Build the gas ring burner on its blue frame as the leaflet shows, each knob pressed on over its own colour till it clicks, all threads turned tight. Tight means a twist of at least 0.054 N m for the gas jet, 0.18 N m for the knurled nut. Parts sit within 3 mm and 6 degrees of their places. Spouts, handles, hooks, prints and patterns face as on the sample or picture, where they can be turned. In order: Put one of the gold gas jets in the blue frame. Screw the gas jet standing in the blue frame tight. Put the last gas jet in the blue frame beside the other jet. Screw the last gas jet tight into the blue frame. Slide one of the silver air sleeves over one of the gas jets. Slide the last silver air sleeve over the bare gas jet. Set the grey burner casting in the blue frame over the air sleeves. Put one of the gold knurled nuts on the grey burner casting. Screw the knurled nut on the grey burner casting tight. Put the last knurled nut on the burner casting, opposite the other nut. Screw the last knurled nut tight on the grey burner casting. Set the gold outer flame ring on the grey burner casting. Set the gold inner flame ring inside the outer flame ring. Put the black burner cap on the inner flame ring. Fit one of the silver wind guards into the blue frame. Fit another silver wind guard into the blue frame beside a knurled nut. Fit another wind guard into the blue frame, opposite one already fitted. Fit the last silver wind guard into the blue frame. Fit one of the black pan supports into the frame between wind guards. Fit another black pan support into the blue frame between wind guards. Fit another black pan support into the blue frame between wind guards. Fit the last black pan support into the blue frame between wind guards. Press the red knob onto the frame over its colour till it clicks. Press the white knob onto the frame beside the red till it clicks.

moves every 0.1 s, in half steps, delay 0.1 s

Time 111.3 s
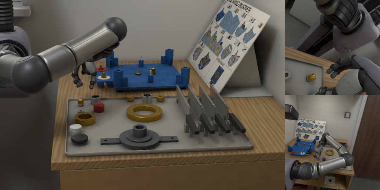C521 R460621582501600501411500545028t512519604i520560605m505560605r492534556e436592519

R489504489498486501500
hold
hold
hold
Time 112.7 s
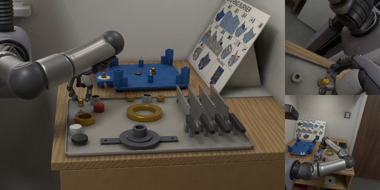C521 R457631580499600500408499540028t512519604i520560605m505560605r492534556e435596518

hold
R499500503
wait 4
R502498504
hold
hold
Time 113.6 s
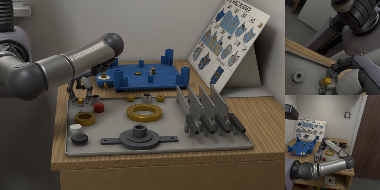C521 R457631580499600500408500540028t512519604i520560605m505560605r492534556e435596518

hold
hold
R499500503t500505500i500494500m500495500
R499502503
Rt500505500i500494500m500495500
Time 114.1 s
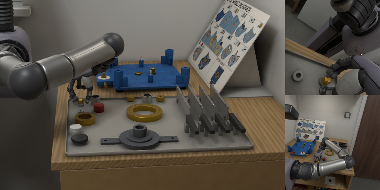C521 R458631580499600500408499540023t512521605i520557606m505557605r492534556e435596518

Rt500504500i500494500m500495500
Rt500504500i500494500m500495500
Rt500504500i500494500m500495500
Rt501500500i500498500m500495500
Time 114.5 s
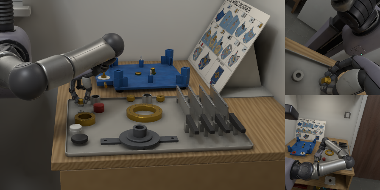C521 R458632580499600500408499540012t512526605i520550606m505551605r492534556e435596518

Ri500499499m500495500
Rt501500500m500495500
Rm500495500
R501490502t500505499i499497499m500499499
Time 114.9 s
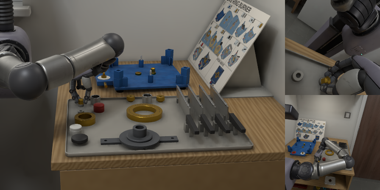C521 R457632581499600500408499540010t513525605i520550605m505546606r492534556e435596518

R501474502t501511497i499494499m500498498r500500498
R510456518t501516495i498492498m499495497
R524442542500502500500t501513496i499493498m499495497r500500497
R540438570500504500500i498492497m500494497e563456551
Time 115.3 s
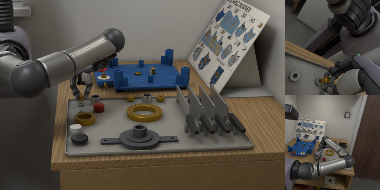C521 R458627582499600500408499540007t512528604i520549606m505546605r492534554e435594518

R554438592500506500500r500500498e575450568
R562440606500506500500t502512497m500495498r500500498e581450583
R567440611500506500500t502514496i499491497r500500498
R568448614500506500500t502515495m499494497r500500498
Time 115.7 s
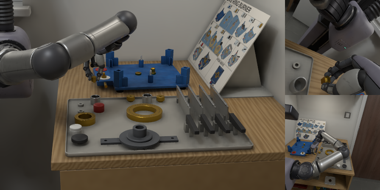C521 R468617596499600500410499543007t512527604i520549606m506545605r492534551e447586529

R569462616499508498500t503517494i498489496m499493496r500500498
R568480619501508497500r500501498
R570496618501508497500
R570516618502508499500r500501499
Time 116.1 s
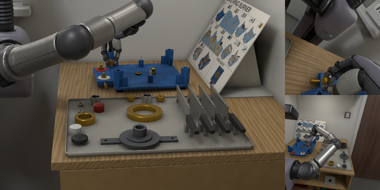C521 R481611618499600500412500547006t512528604i521549606m505545605r492534548e461578551

R569534616500508500500
R567548613500508500500
R563552608499506498500r500501499
R554552592501506497500
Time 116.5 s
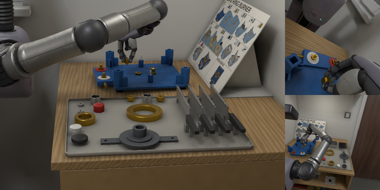C521 R493617637498600500414499551006t512528604i520549606m505545605r492535548e468581572

R540550570
R526540541
R512524519
Rt503511497i498491497m500496499
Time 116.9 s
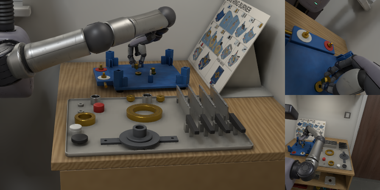C521 R499624646499600500415499552006t512528604i520549606m505545605r492536547e470585583

hold
Rm500496498
R498498501t502512496
hold
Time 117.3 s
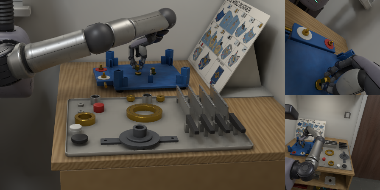C521 R499625646499600500415499552006t512527605i521549606m505544605r492536547e470585583

hold
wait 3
R500500500
R503502501
R504504500499502498500
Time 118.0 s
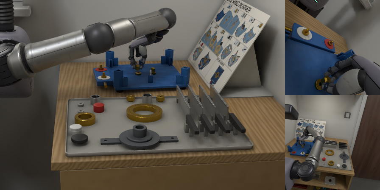C521 R499625646499600500415499552006t512528604i521549606m505545605r492536547e470585584

R503504501
R500504500
R498506501
R498508501
